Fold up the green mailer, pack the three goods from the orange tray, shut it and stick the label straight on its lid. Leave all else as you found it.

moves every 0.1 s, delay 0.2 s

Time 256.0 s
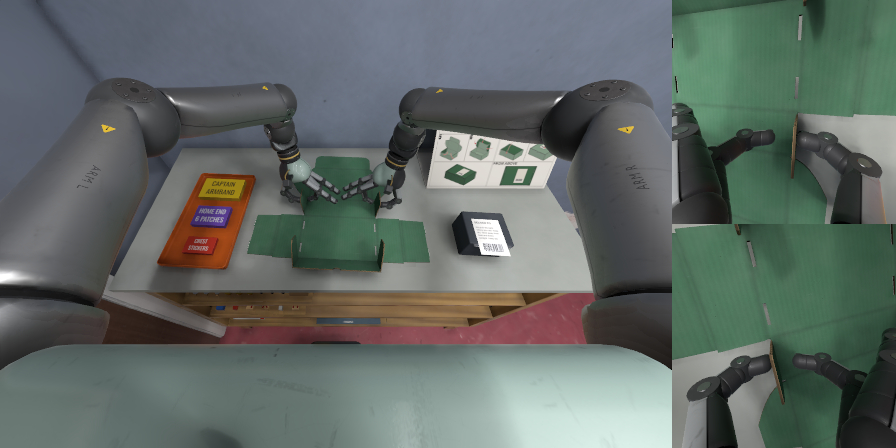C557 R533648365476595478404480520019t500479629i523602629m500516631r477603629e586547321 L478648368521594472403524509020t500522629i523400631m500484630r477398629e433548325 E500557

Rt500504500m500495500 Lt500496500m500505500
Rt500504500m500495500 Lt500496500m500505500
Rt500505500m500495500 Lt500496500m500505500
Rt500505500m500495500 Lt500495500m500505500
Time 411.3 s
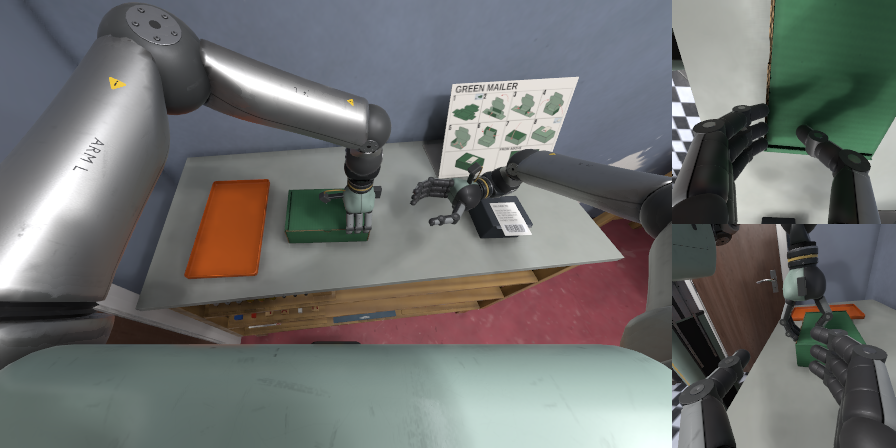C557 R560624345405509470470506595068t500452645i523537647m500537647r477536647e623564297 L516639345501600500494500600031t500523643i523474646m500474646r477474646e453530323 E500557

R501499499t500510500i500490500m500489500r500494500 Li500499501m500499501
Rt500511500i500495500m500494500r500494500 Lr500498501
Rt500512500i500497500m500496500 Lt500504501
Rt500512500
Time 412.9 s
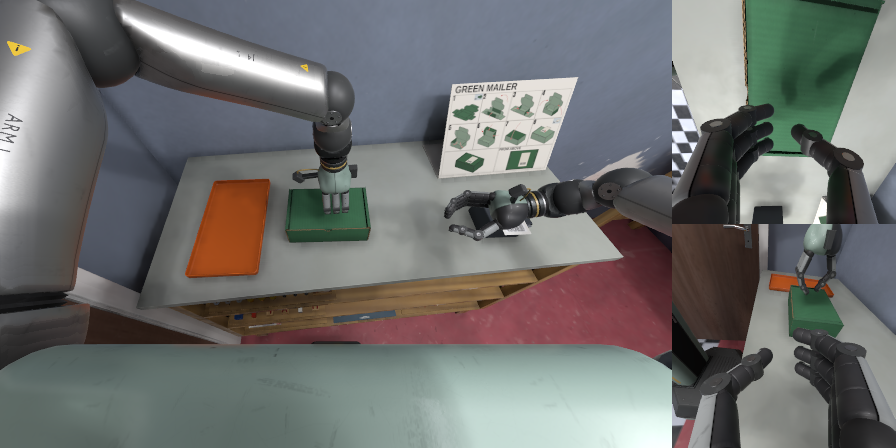C557 R574621333407537501493480598022t500479644i523518646m500518646r477518646e645556259 L502628353503600506494494600020t500518644i523480647m500480647r477481646e439521322 E500557

Rt500495502m500504501 L499498497i500505500m500505500r500504500
Rr500502500 Lt500497499i500502500m500502500r500502500
Lt500490496i500505498m500505498r500505498
Lt500499500i500501500m500501500r500501500
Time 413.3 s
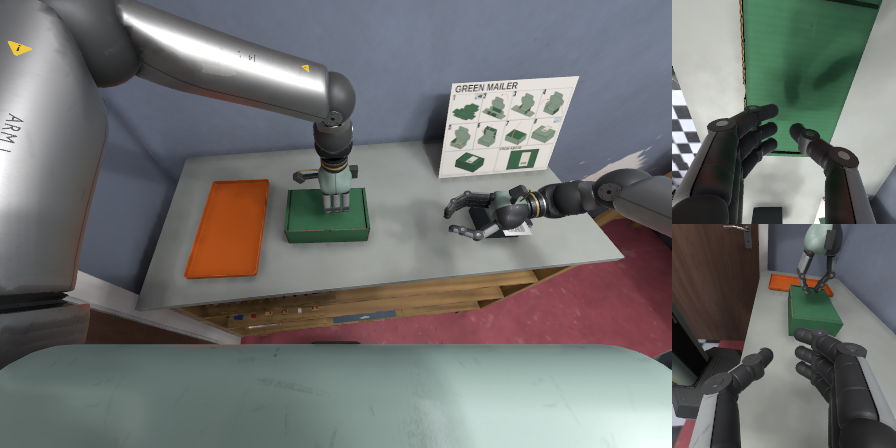C557 R574621333407537501493480598025t500478645i523521647m500521647r477521647e644556258 L502628353503600506494494600012t500515645i523485647m500485647r477486647e438521321 E500557

Li500501500m500501500
Li500500501
hold
R502498495502502498500 L489498504501500499500
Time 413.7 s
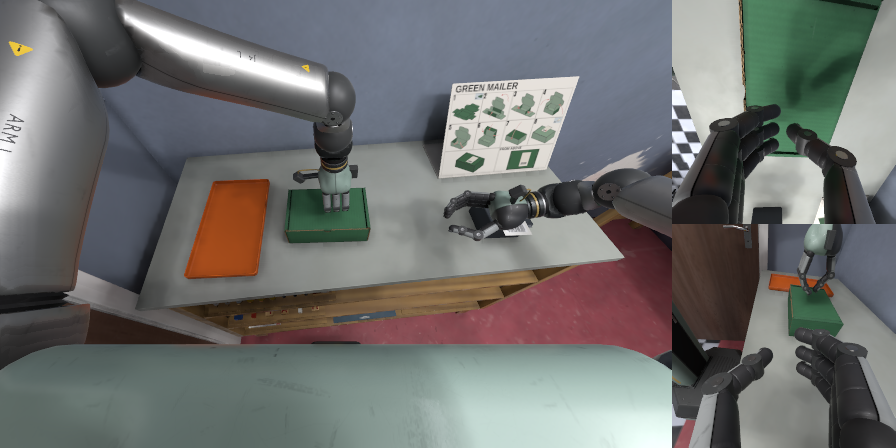C557 R574621333407537501493480598026t500478645i523521647m500521647r477521647e644556258 L502628353503600506494494600008t500513644i523487646m500487646r477488646e439521321 E500557

R507497490506505495500 L470496514504500498500t500501500
R511495486509507493500 L467496515504501498500
R512494485510508492500 L481498507
R517495481512510490500 L485498506502500499500
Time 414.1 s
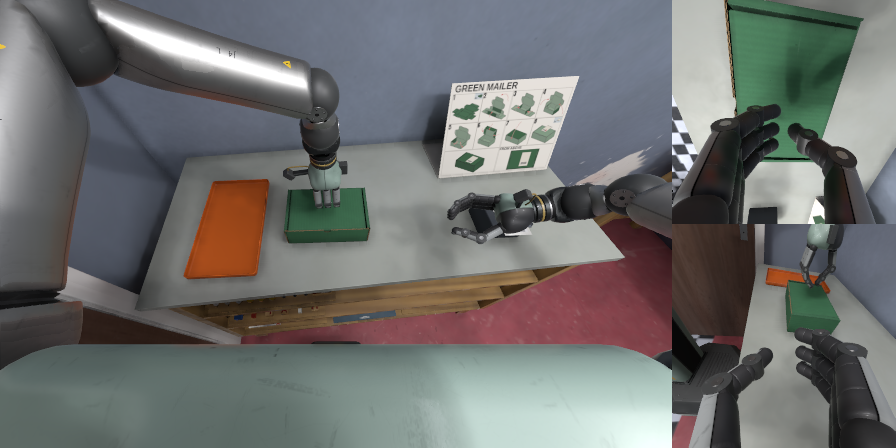C557 R576621330409541507497475597026t500478645i523521647m500521647r477521647e645555253 L494627357504599510494491599009t500514645i523487647m500487646r477487646e433521320 E500557

R525495475516514487500 L472497516504500498500
R527493471518516485500 L457496523506501498500
R526492470519516484500 L450496524507501497500e464498489
R528498475520516484500e481481438 L461496518505501497500
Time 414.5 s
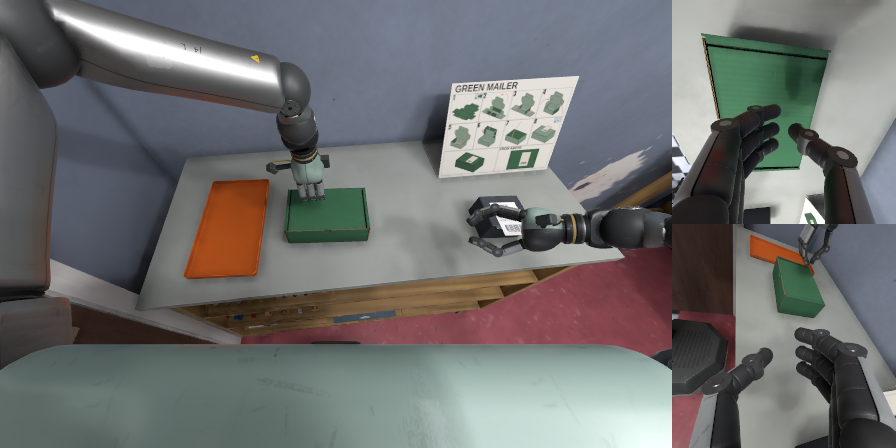C557 R585619322421552532507455589026t500478645i523521647m500521647r477521647e646546231 L484627363507599514495486599009t500514645i523487647m500487646r477487646e423520319 E500557

R533507483520516484500 L482498508502500499500
R539516492520517485500
R541524501519517485500
R542529505520517484500e500520495
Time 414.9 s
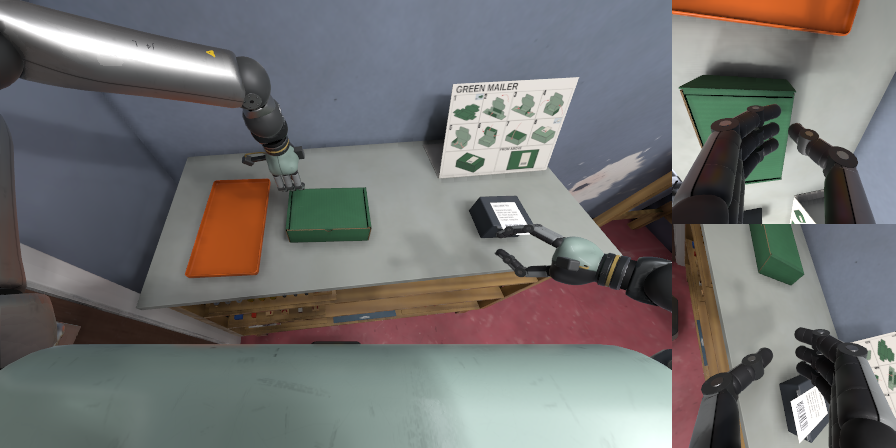C557 R601620314446554565512429569026t500478645i523521647m500521647r477521647e640537205 L472625370510598520495481598009t500514645i523487647m500487646r477487646e413519316 E500557

R542530506520517484500e504531502
R535526504517514486500e506530508 L498499499
R524518502512510490500e507522512
R516512502508507493500e507515517 Le501501501
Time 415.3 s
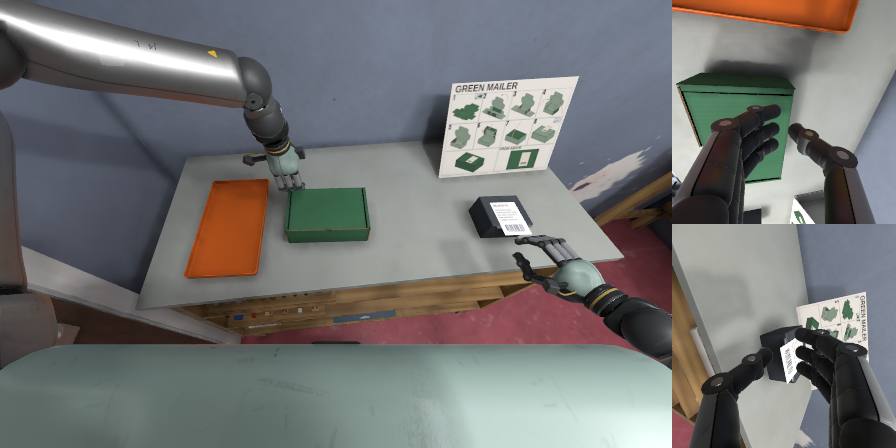C557 R619632317476541588508410543026t500478645i523521647m500521647r477521647e638544200 L472626370509598520495481598009t500514645i523487647m500487646r477487646e412519315 E500557

R515510503507507494500e516502538
R515511503507506494500e521498563
R512511503507506495500e517505568
R506507502505504497500e509508546
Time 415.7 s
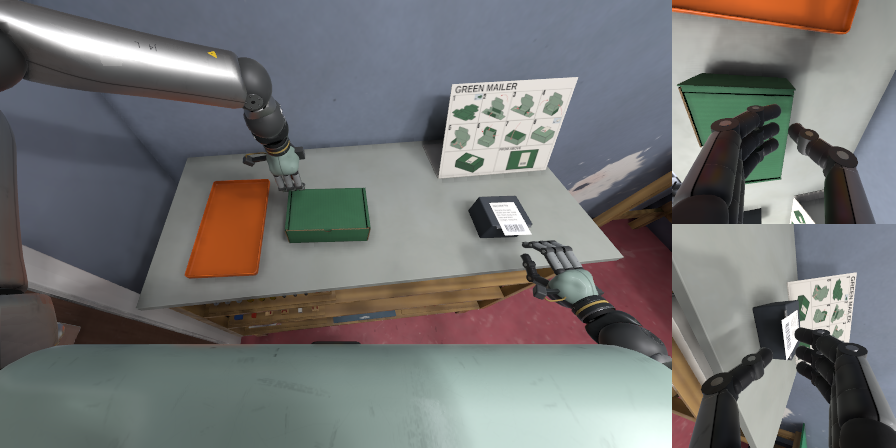C557 R628638318490531595501405531026t500478645i523521647m500521647r477521647e642550210 L472626370509598520495481598009t500514645i523487647m500487646r477487646e413520316 E500557

hold
hold
hold
hold
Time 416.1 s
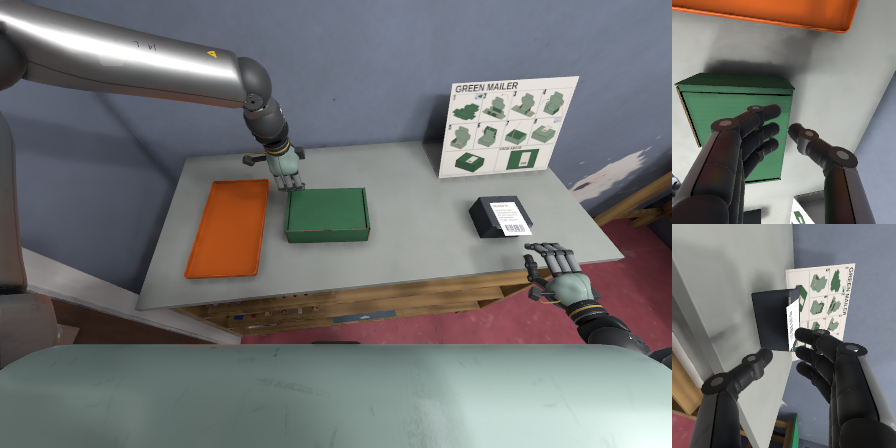C557 R631640318495526596498404526026t500478645i523521647m500521647r477521647e646551228 L472626370509598520495481598009t500514645i523487647m500487646r477487646e412520315 E500557

L499500500
R499500500
R499500500 L500500500
R499499500
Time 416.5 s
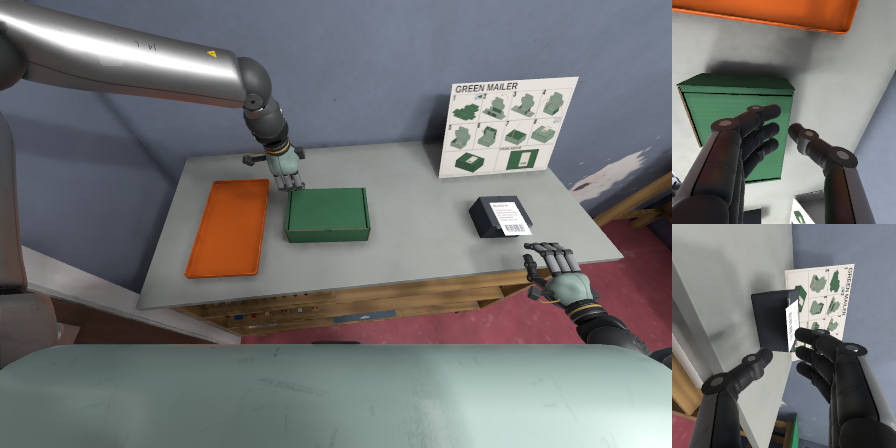C557 R631640319495526596499403526026t500478645i523521647m500521647r477521647e646552228 L472626370509598520495481598009t500514645i523487647m500487646r477487646e412520315 E500557

hold
hold
R498500509
R498502519500501500500
R498503524
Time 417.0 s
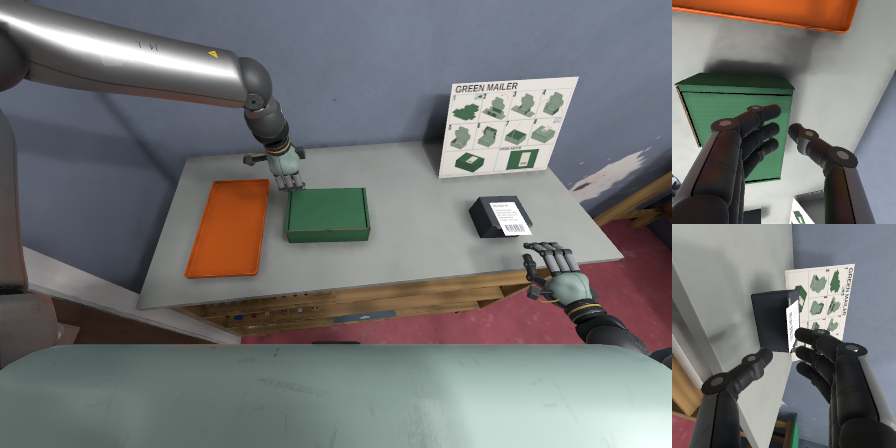C557 R630640319495526596499403526026t500478645i523521647m500521647r477521647e646552229 L472626371509598520495481598009t500514645i523487647m500487646r477487646e413520315 E500557

R498503522500501500500
R497501519
R498499516
R499499514
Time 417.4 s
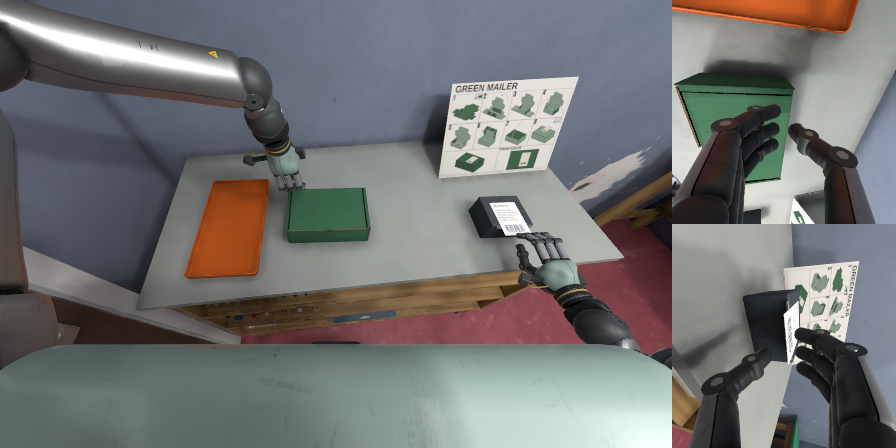C557 R630642328496526597499403526026t500478645i523521647m500521647r477521647e647555235 L472626370509598520495481598009t500514645i523487647m500487646r477487646e413520315 E500557

R499499513
R498498509
hold
hold
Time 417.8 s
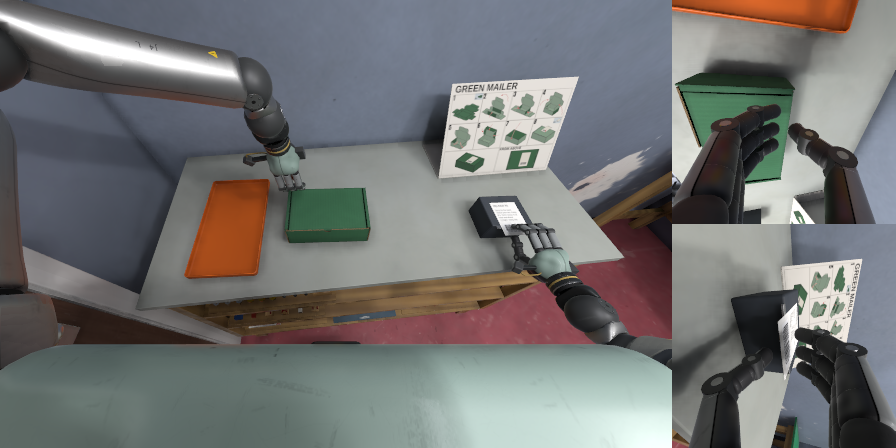C557 R630642335497526597499403526026t500478645i523521647m500521647r477521647e647556239 L472626370509598520495481598009t500514645i523487647m500487646r477487646e413520315 E500557

Rt500501500i500498500m500498500r500498500
Rt500504500i500495500m500494500r500495500
Ri500495500r500495500
Rt500504500i500495500m500494500r500495500
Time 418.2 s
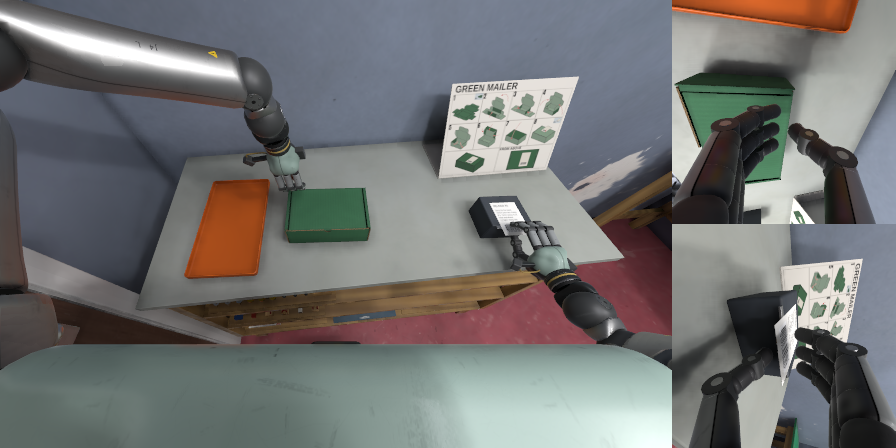C557 R630642336497526597499403526026t500478645i523521647m500521647r477521647e647556239 L472626370509598520495481598009t500514645i523487647m500487646r477487646e413520315 E500557

Rt500504500i500495500m500494500r500495500
R499499499t500504500i500495500m500494500r500495500
Rt500504500i500495500m500494500r500495500
Rt500504500i500495500m500494500r500495500
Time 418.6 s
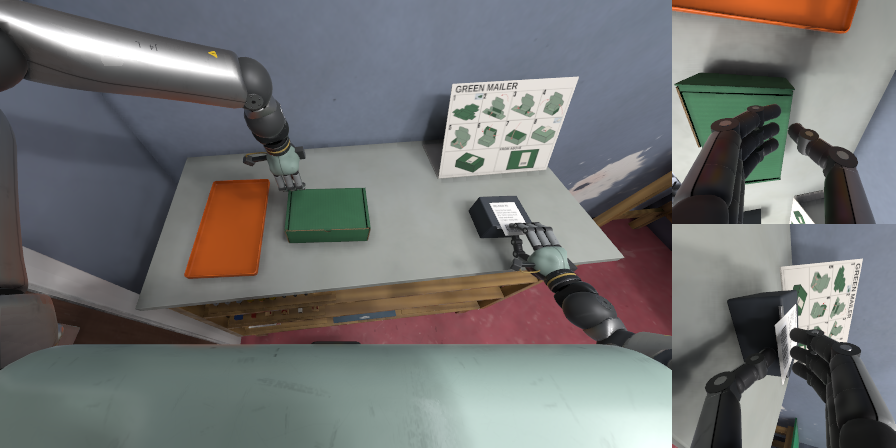C557 R630642336497526597499403526014t500482645i523515647m500514647r477515647e647556239 L472626370509598520495481598009t500514645i523487647m500487646r477487646e413520315 E500557

Rt500504501i500495500m500494500r500495500
Rt500504501i500494500r500495500
Rt500505500i500495500m500499499r500495500
Rt500506500r500496500
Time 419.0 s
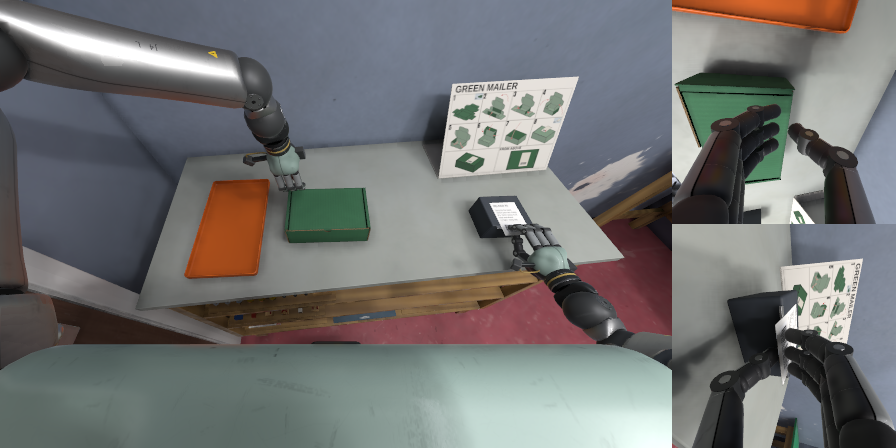C557 R630642336497526597499403526004t500486645i523509647m500508647r477509647e647556239 L472626370509598520495481598009t500514645i523487647m500487646r477487646e413520315 E500557

Rt500502499i500498499m500497499r500499499
Rt500504498i500497498m500495499r500497498
Rt500506496i500495497m500494498r500496497
Rt500506497r500496498
Ri500496498
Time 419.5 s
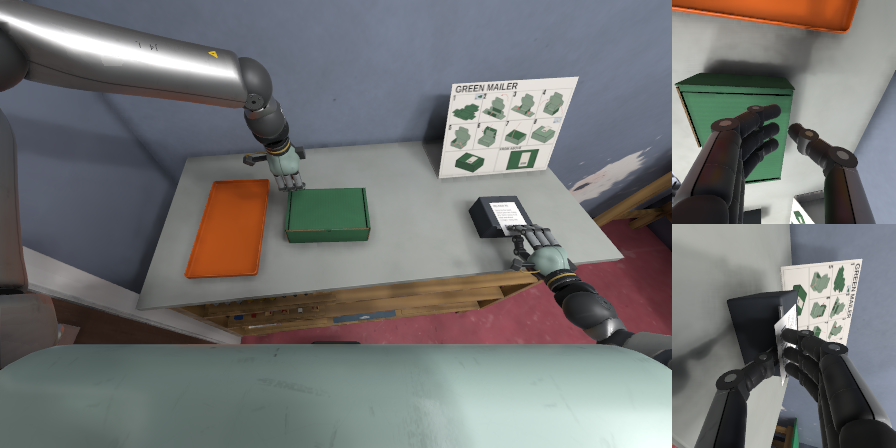C557 R630642336497526597499403526000t500490645i523506647m500506647r477507647e647556239 L472626370509598520495481598009t500514645i523487647m500487646r477487646e413520315 E500557

R499498497
R499492491
R497484484r500497499
R488477482i500498500e500485476
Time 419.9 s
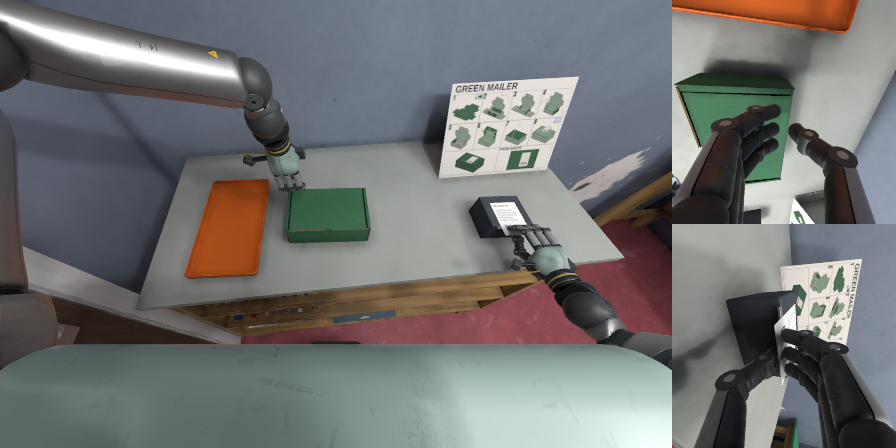C557 R630641336497526597499403526000t500490645i523505646m500505647r477506646e647556239 L472626370509598520495481598009t500514645i523487647m500487646r477487646e413520315 E500557

R477470489e499484484 Le502499501
R465471500i500499500e500488494
R457475508m500495498
R454478515
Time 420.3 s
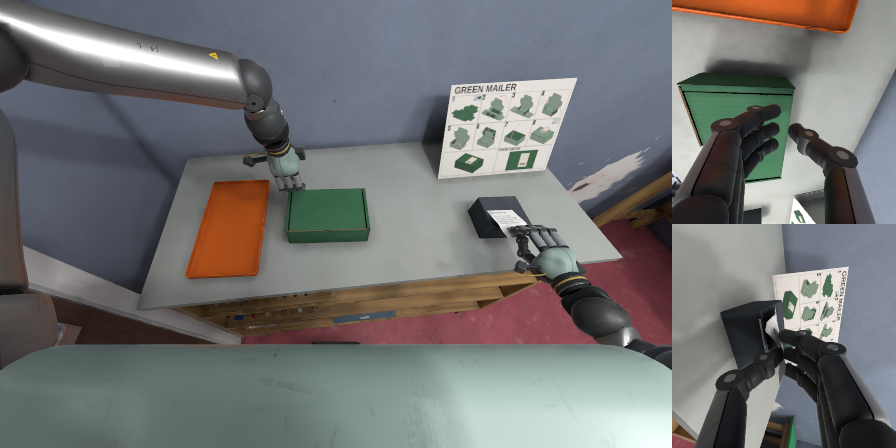C557 R623632331497526596499403526000t500491644i523503646m500505647r477503645e646550231 L472626370509598520495481598009t500514645i523487647m500487646r477487646e413520316 E500557

R452486518499500500500
R452491521498500500500
R452494522
R453496523499500500500e496526541
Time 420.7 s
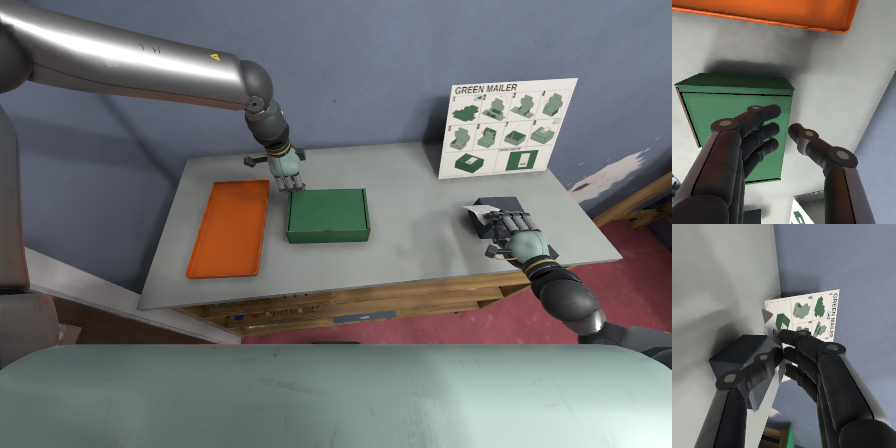C557 R603625338497527596499404527000t500491644i523503646m500505647r477503645e647552234 L472627370509598520495481598009t500514645i523487647m500487646r477487646e413520316 E500557

R453496523498500500500e492527544
R452496522498500500500e488526548
R452495523498500500500e483525551
R452496522498500500500e479524551
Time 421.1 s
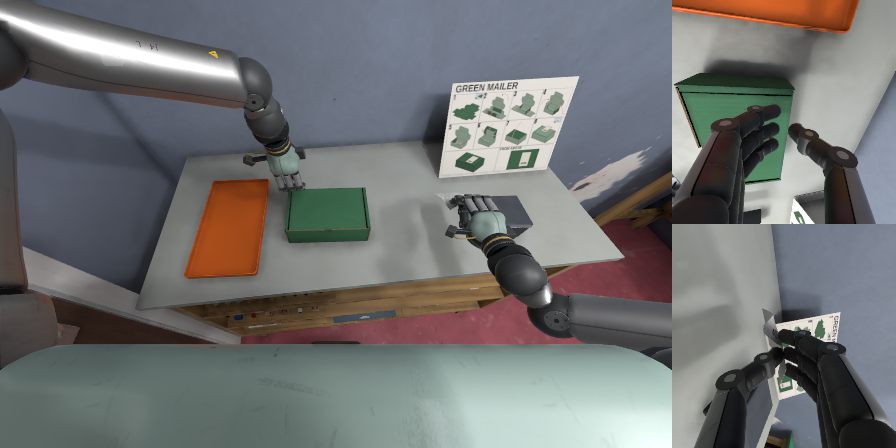C557 R583623348497530595499405530000t500491644i523503646m500505647r477503645e645561252 L472626370509598520495481598009t500514645i523487647m500487646r477487646e413520315 E500557

R451496520498500500500e474524550
R449496512
R449497502499500499500e462542539
R459498496499500499500e465544522
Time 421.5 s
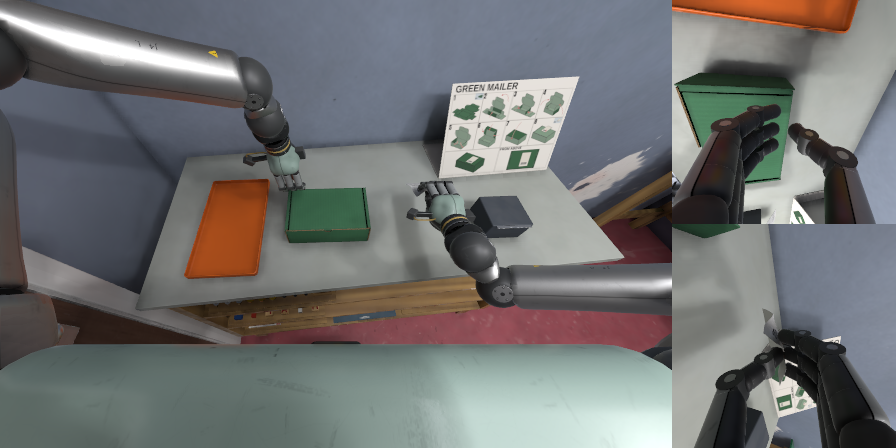C557 R562621358497532595499405532000t500491644i523503646m500505647r477503645e636572273 L472626370509598520495481598009t500514645i523487647m500487646r477487646e413519315 E500557

R468498493499500500500e469542510
R474498493e472547494
R474498493e469558478
R471498493e457566466
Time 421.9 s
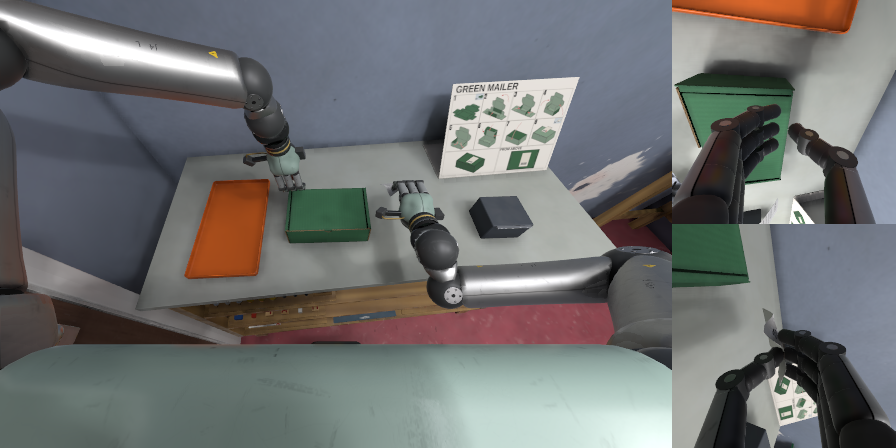C557 R545621357496534594499406534000t500491644i523503646m500505647r477503645e622590284 L472626370509598520495481598009t500514645i523487647m500487646r477487646e413519315 E500557

R468498492500501500500e445566462
R466498492e436557464
R459499493500501499500e427547468
R452499494e420536472
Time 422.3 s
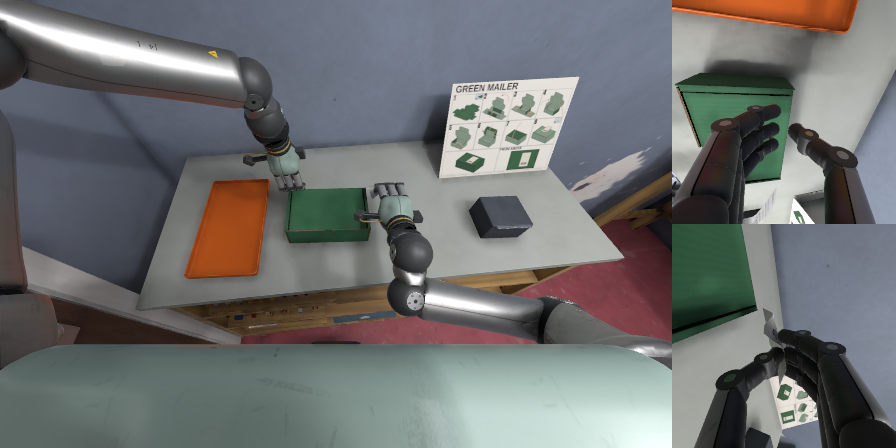C557 R532620354496535594499406535000t500491644i523503646m500505647r477503645e604617272 L472626370509598520495481598009t500514645i523487647m500487646r477487646e413519315 E500557

R447499497500500500500e419525472
R448501499500500500500e425516471
R460507499e446507472
R474512499e468503475
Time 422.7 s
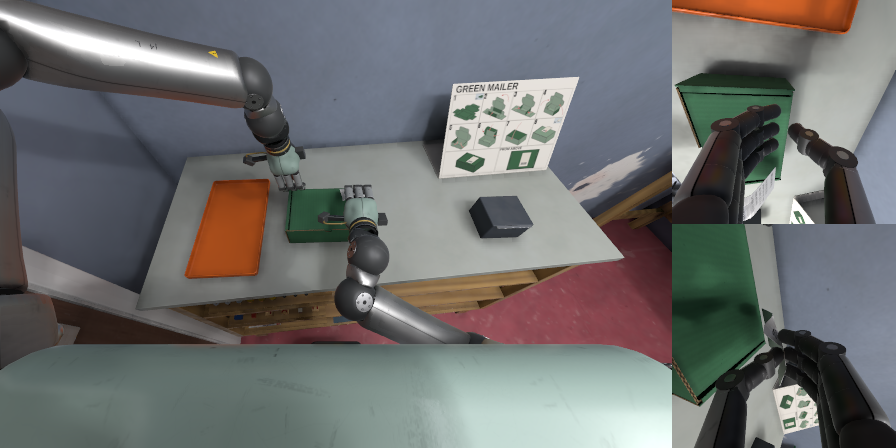C557 R511620353497536593499407536000t500491644i523503646m500505647r477503645e571633258 L472626370509598520495481598009t500514645i523487647m500487646r477487646e413519315 E500557

R488509499e486501485
hold
hold
hold
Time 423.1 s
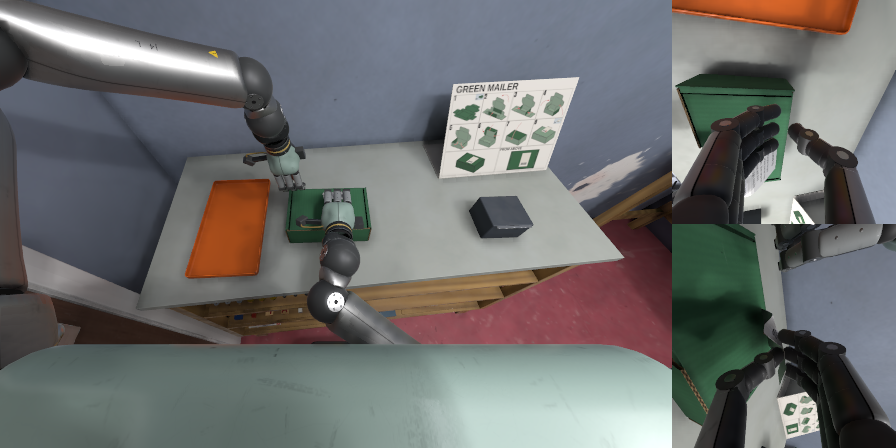C557 R501624353497536593499407536000t500491644i523503646m500505647r477503645e554636248 L472626370509598520495481598009t500514645i523487647m500487646r477487646e414519315 E500557

R500499499
hold
R500502497e499500495 L509500499
R501509494e498501484 L524501499501500502500
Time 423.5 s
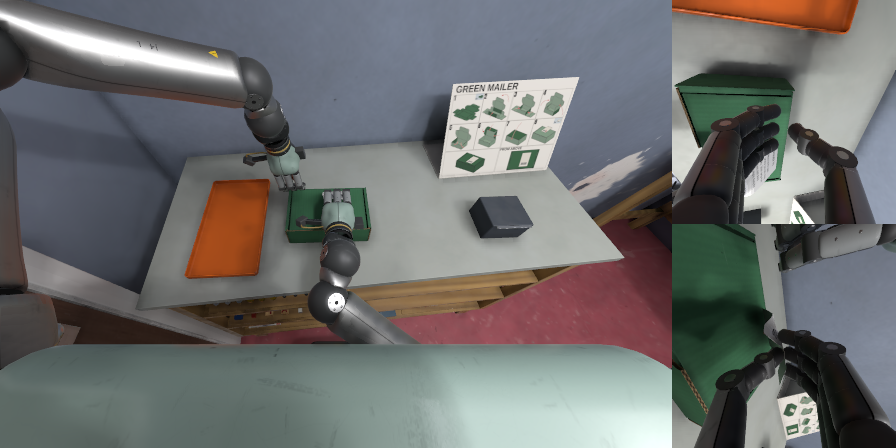C557 R501624353497536593499407536000t500491644i523503646m500505647r477503645e554636248 L472626370509598520495481598009t500514645i523487647m500487646r477487646e414519315 E500557

R502514491e500501481 L535503500501500504500
R502514490 L539504500500500505500
R502511492m500494498 L539503500500500504500
R501510494 L537503500501500504500
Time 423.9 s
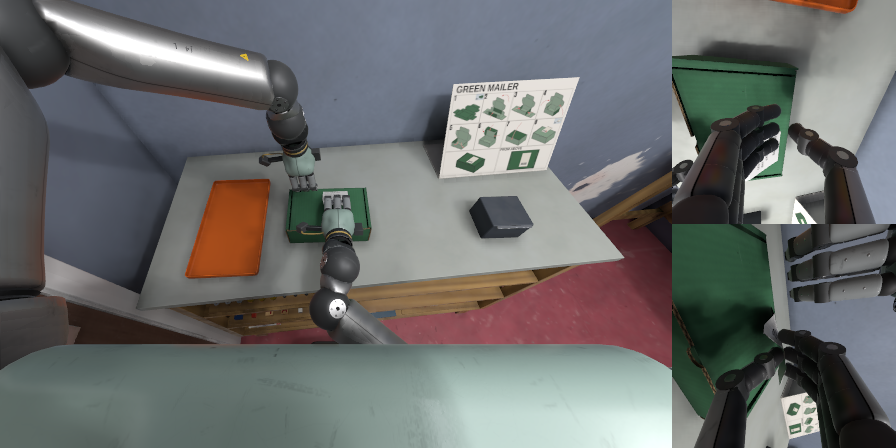C557 R501629351497536593499407536000t500491644i523503646m500505647r477503645e554636242 L483627371506598520496480598009t500514645i523487647m500487646r477487646e422520318 E500557

R500508495 L533508500501500503500
L526515500501500502500
L517518499
L507515499500500501500
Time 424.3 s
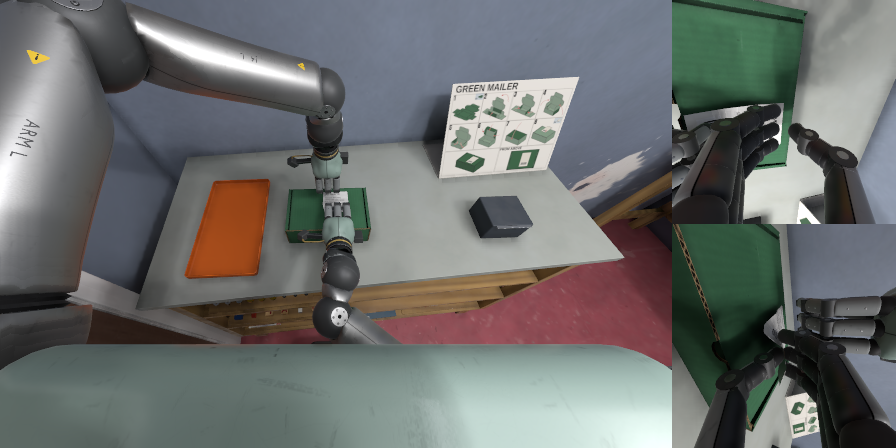C557 R501633348497536593499407536000t500491644i523503646m500505647r477503645e556636239 L498630371501598520497480598009t500514645i523487647m500487646r477487646e439523322 E500557

L501511499
L499508499
L499505499
L500502499
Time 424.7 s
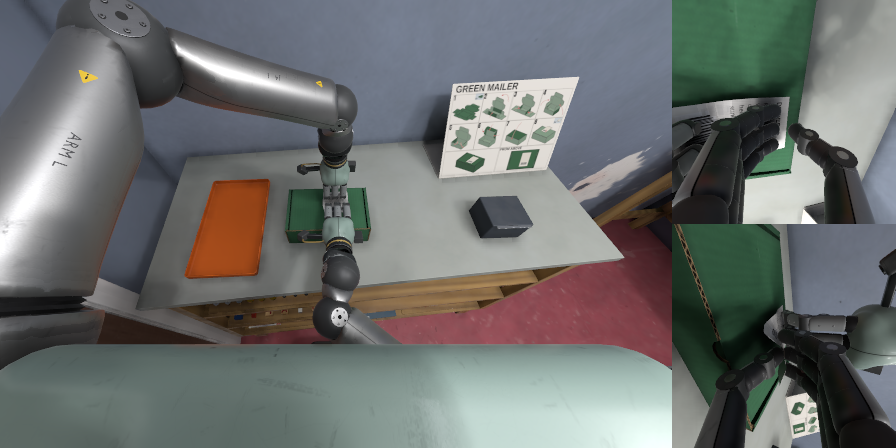C557 R501633348497536593499407536000t500491644i523503646m500505647r477503645e556636239 L501637371499598520497480598009t500514645i523487647m500487646r477487646e446528323 E500557

hold
hold
hold
Li500499500r500499501
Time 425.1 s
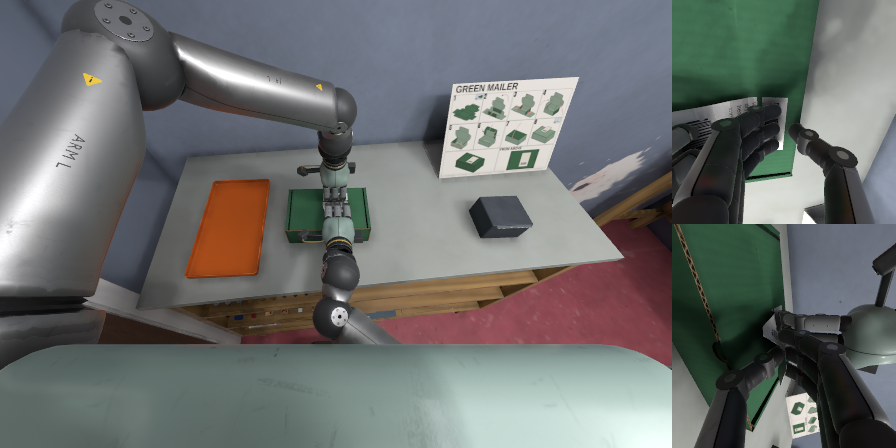C557 R501633349497536593499407536000t500491644i523503646m500505647r477503645e556636239 L501638371499598520497480598009t500514645i523488646m500488646r477488646e446529323 E500557

Lm500500501
R501499498
Lr500498501
hold
R500499498t500504499m500493497
hold
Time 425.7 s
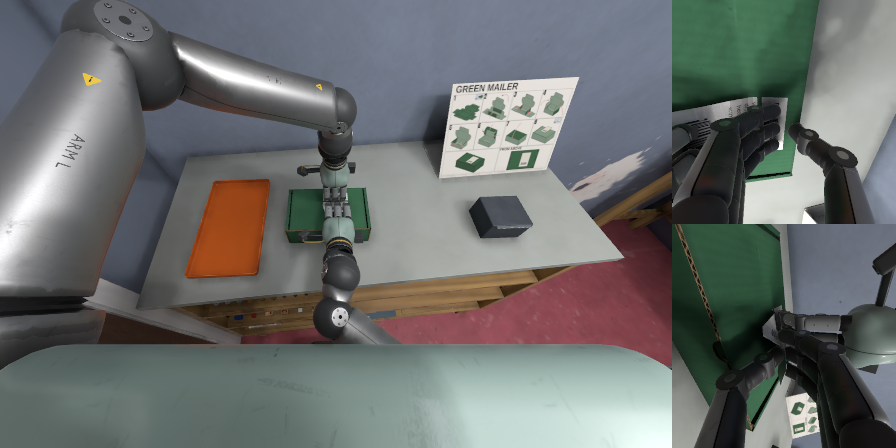C557 R501633348497536593499407536000t500491644i523503646m500505647r477503645e557636239 L501638371500598520497480598008t500514645i523487646m500488647r477488646e446529323 E500557

Rt500503499m500495498 Lm500499500
Rt500501499m500498499
Rt500500499i500501500m500501500
Rt500499500r500501500 Lm500498501r500497501
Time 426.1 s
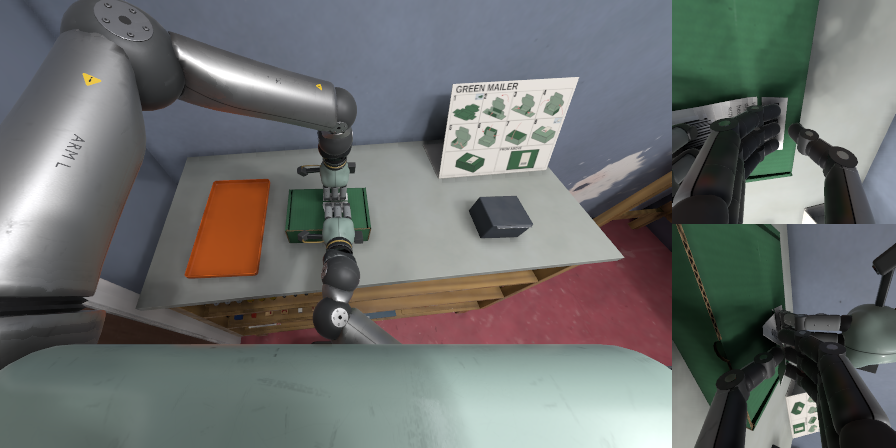C557 R501633348497536593499407536000t500491645i523503646m500505647r477503645e557636239 L501638371499598520497480598008t500514645i523487646m500488647r477488647e446529323 E500557

Ri500502500m500501500r500502500
Rt500499500i500502500m500502500
Rt500497500i500504500m500504500r500504500
Rt500492500i500509501m500509500r500508501
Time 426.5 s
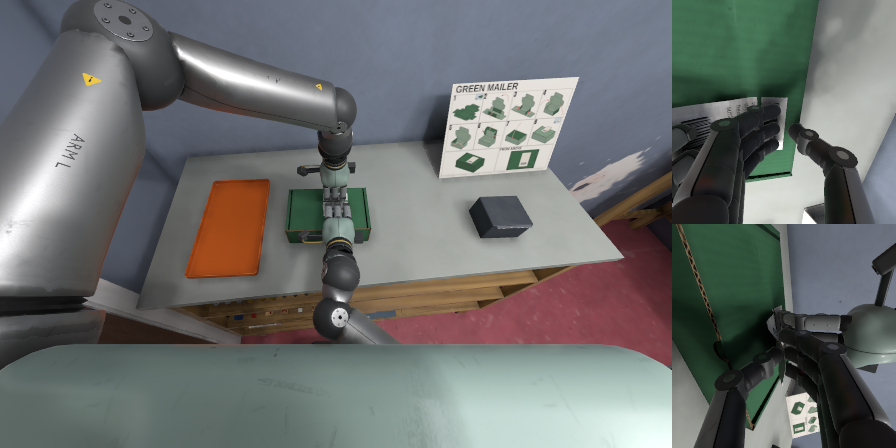C557 R501633348497536593499407536000t500490645i523503646m500506647r477504645e557636239 L501638371500598520497480598009t500514645i523487646m500488647r477488647e446529323 E500557

Rt500488499i500511501m500510500r500511501
Rt500488499i500509501r500509501
Rt500491499i500506500
Rt500494499i500503500
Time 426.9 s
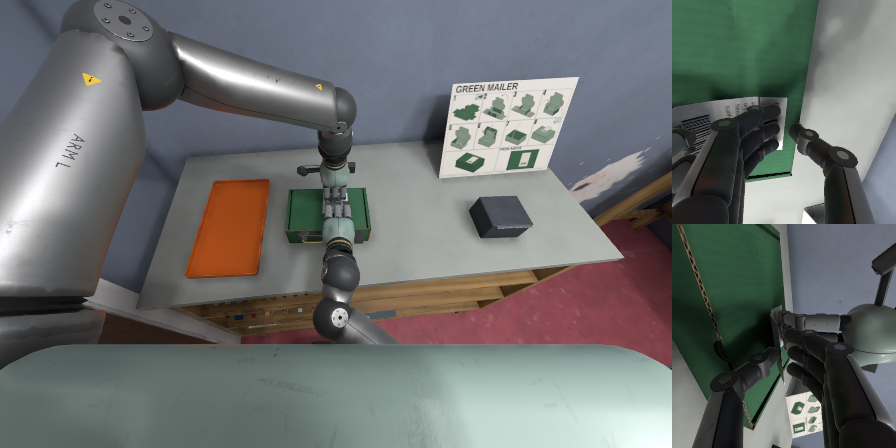C557 R501633348497536593499407536012t500483645i523511646m500513647r477511646e557636239 L501638371500598520497480598009t500514645i523487646m500488647r477488647e446529324 E500557

Rt500496500r500502500
hold
Rt500498501 Lr500497501
hold
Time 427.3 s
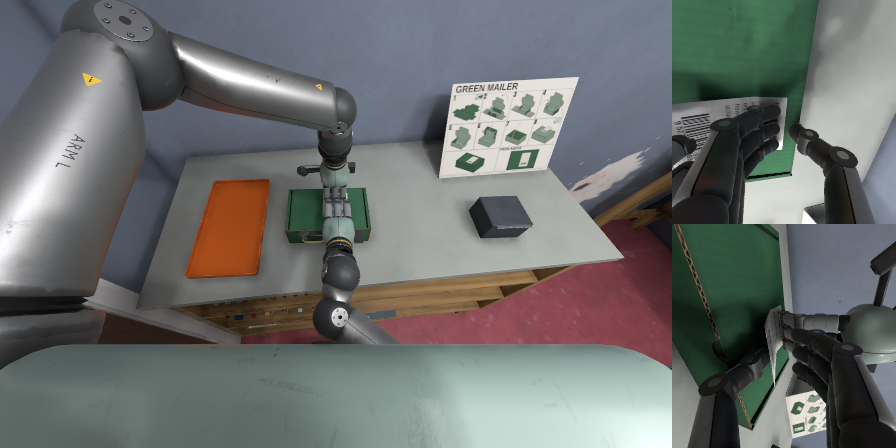C557 R501632348497536593499407536023t500477644i523517646m500517647r477516646e556636239 L501638371500598520497480598009t500514645i523487646m500488647r477488647e446529324 E500557

Rt500499501
Rt500500501
Rt500501501
Rt500501501
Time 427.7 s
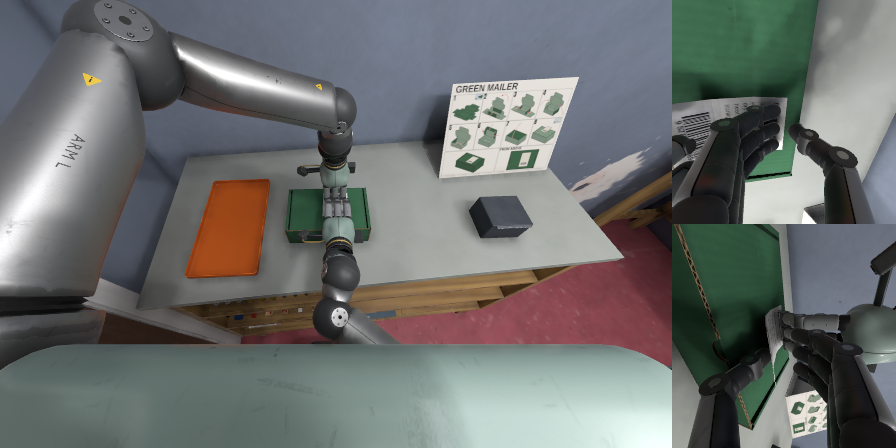C557 R501632348497536593499407536024t500476644i523517646m500517647r477517646e556636239 L501638371500598520497480598009t500514645i523487646m500488647r477488647e446529324 E500557

Rt500501501
Rt500501501
Rt500501501 Lm500498500
R501499494
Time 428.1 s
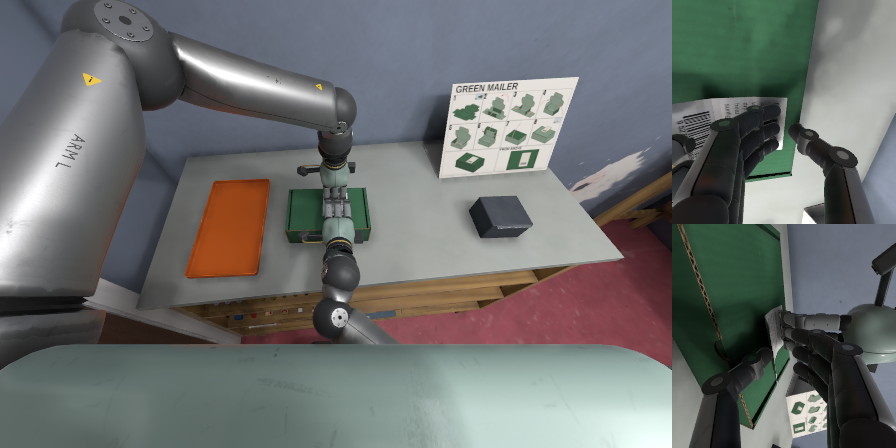C557 R501633348497536593499407536022t500478645i523517646m500517647r477517646e556636239 L501638371500598520497479598009t500514645i523487646m500488647r477488647e446529324 E500557

R501498484t500501500
R501498477
R501498475t500502499 Lr500497501
R501502475499500500500t500503499e495497471 Lm500499501
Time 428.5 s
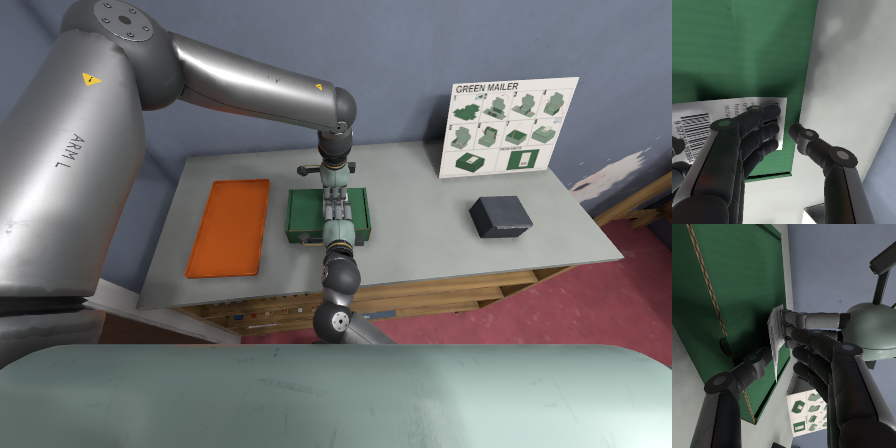C557 R502633345497536593499407536022t500478646i523517646m500517647r477517646e557636236 L501638371500598520497480598009t500514645i523487646m500487646r477487646e446529323 E500557

R501507474497500499500e494496467
R501514476496500499500
R501522484497501500500
R500528491
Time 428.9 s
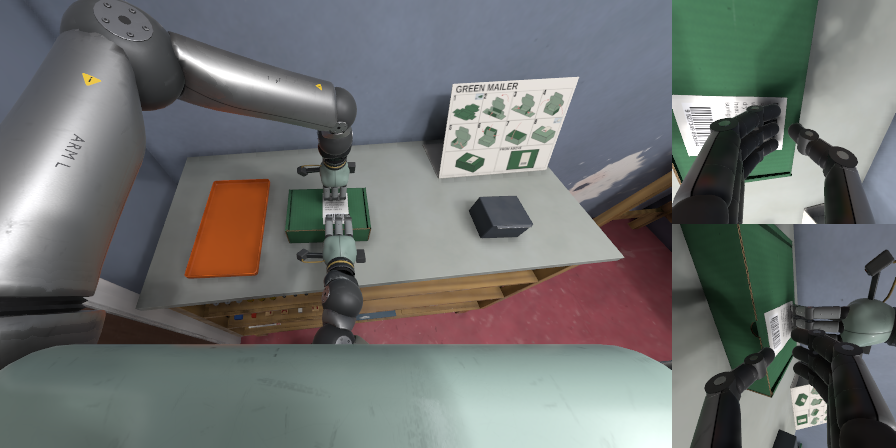C557 R502634334497538593498407538020t500480645i523517646m500517647r477517646e556635225 L501638371500598520497480598010t500514645i523487646m500487647r477487646e446529324 E500557

R500531497
R500525502
R500514507 Lm500499500
R500505508
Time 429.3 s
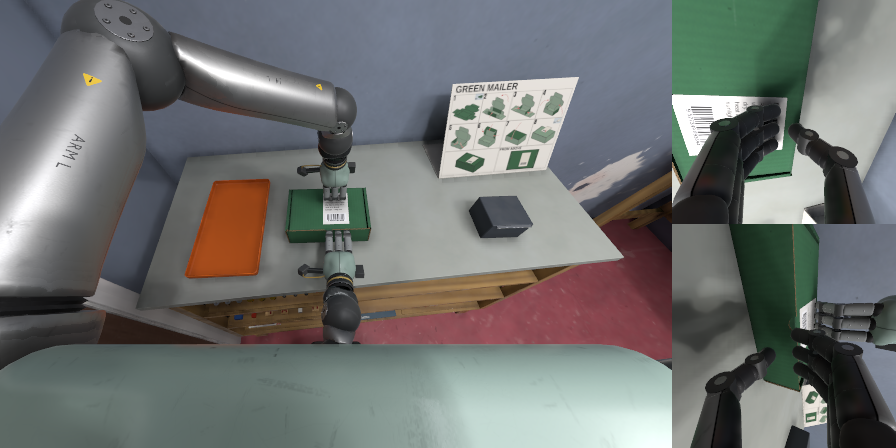C557 R502645330498540592499408540019t500481645i523517646m500517647r477517646e560634221 L501638371500598520497480598009t500514645i523487646m500487647r477487646e446529324 E500557

hold
Lm500500501
Lr500498502
hold
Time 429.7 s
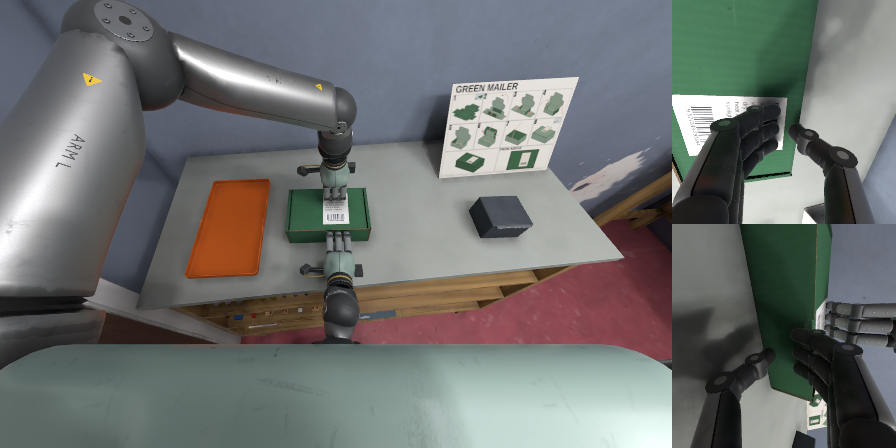C557 R502649333498540592499408540019t500481645i523517646m500517647r477517646e561635223 L501638371500598520497480598009t500514645i523487646m500487646r477487646e446529324 E500557

L500501497
L500502492r500498501
L500502488499500500500
L500502486498500500500
L500502485498500500500r500495501
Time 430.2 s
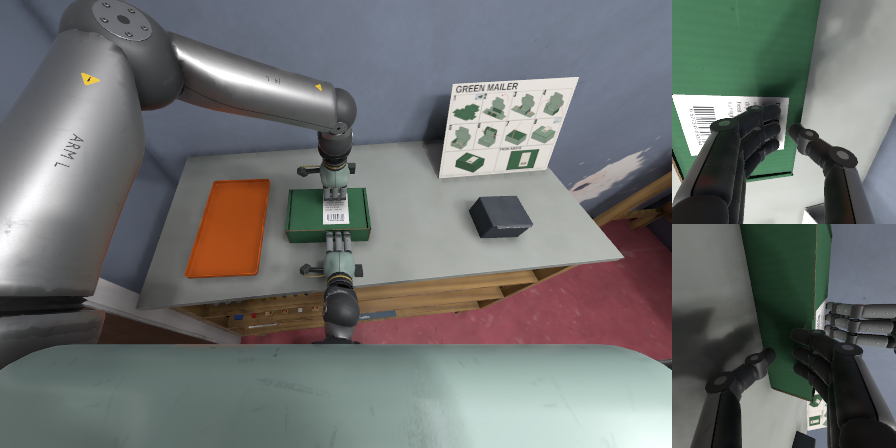C557 R502649333497540591499409540019t500481645i523517646m500517647r477517646e561635223 L501638370500598521497479598007t500514645i523487646m500489647r477489647e445529323 E500557

L500503485498500500500m500497501
L500503486497500500500m500496501
L500503486i500499501m500495501r500495502
L500503485498500501500r500494502
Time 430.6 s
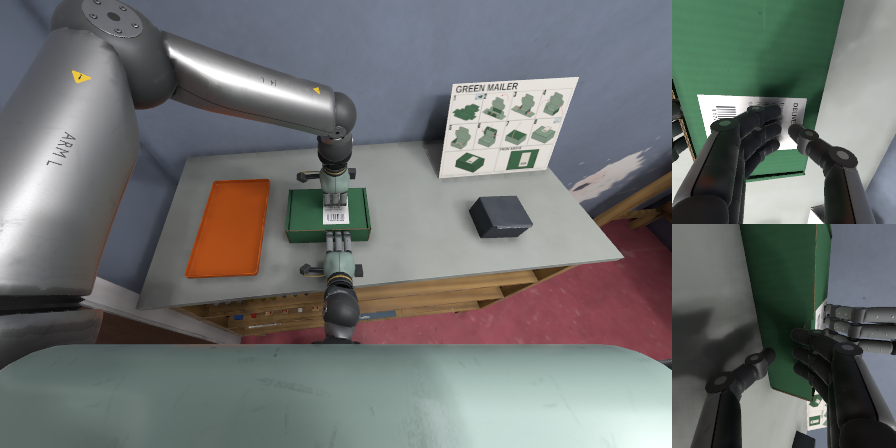C557 R502649333497540591499408540019t500481645i523517646m500517647r477517646e561635223 L501638365500598518497482598007t500514645i523488646m500490646r477489646e444528324 E500557

L500503485498500501500m500495501
L500503485498500500500i500498501
L500503485497500500500m500495502
L500503486i500497502r500493503
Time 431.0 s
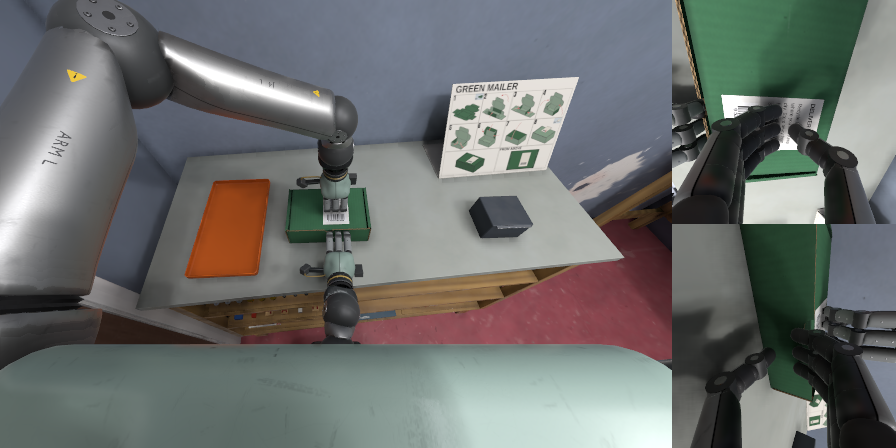C557 R502649333497540591499408540019t500481645i523517646m500517647r477517646e561635223 L501638360500599516496484599008t500514645i523489646m500488646r477489646e443528324 E500557

L500503486498500500500i500496502m500495502
L500503485498500500500
L500503485498500500500
L500503487498500501500i500495501
